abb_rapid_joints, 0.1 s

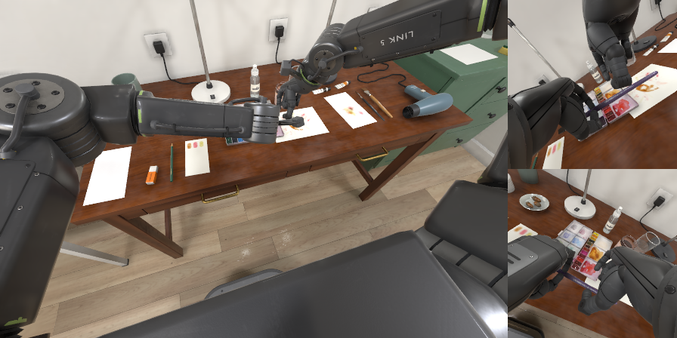R joints -39 136 26 110 -72 34 -122, 512 -220 146, -23 30 -93, 96 -8 -26, 25, tips 14 13 91, 13 65 91, 5 37 63, -8 34 55, -18 33 50. L joints 96 -2 -105 95 40 -73 110, 514 -170 122, 24 -21 -95, -96 7 -26, 0, tips 15 -30 90, 16 -45 91, 5 -38 52, -9 -35 47, -18 -35 43. Torso joints 600. Camera 122 -22 509, 54 -16 -83, -29 -96 0
T_ROB_R: MoveAbsJ [-39.4,136.1,25.6,110.3,-72.3,33.9,-122.4], vmax, fine, tool0;
T_ROB_R: g_MoveTo 24.8;
T_ROB_R: Set_thumb [13.6,13.4,90.5];
T_ROB_R: Set_index [13.3,65.0,91.1];
T_ROB_R: Set_middle [5.3,36.7,62.8];
T_ROB_R: Set_ring [-8.4,33.7,55.3];
T_ROB_R: Set_little [-18.3,32.8,49.9];
T_ROB_L: MoveAbsJ [96.4,-1.9,-104.6,95.1,39.7,-72.8,110.2], vmax, fine, tool0;
T_ROB_L: g_MoveTo 0.0;
T_ROB_L: Set_thumb [14.9,-29.7,89.7];
T_ROB_L: Set_index [15.8,-45.0,91.1];
T_ROB_L: Set_middle [5.4,-37.8,52.5];
T_ROB_L: Set_ring [-8.8,-35.0,47.3];
T_ROB_L: Set_little [-18.5,-35.4,43.0];
Set_torso [600.5];

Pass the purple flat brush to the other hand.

T_ROB_R: MoveAbsJ [-39.4,136.1,25.6,110.3,-72.3,33.8,-122.4], vmax, fine, tool0;
T_ROB_R: Set_thumb [13.5,13.2,90.6];
T_ROB_R: Set_index [13.0,65.1,91.2];
T_ROB_R: Set_middle [5.3,35.8,62.6];
T_ROB_R: Set_ring [-8.4,33.8,55.3];
T_ROB_R: Set_little [-18.1,32.9,49.9];
T_ROB_L: MoveAbsJ [96.2,-1.5,-104.6,95.5,39.3,-72.6,110.7], vmax, fine, tool0;
T_ROB_L: Set_thumb [16.0,-40.4,84.2];
T_ROB_L: Set_index [17.8,-35.4,85.5];
T_ROB_L: Set_middle [5.4,-37.3,53.1];
T_ROB_L: Set_ring [-9.0,-35.2,47.0];
T_ROB_L: Set_little [-18.2,-35.4,42.9];
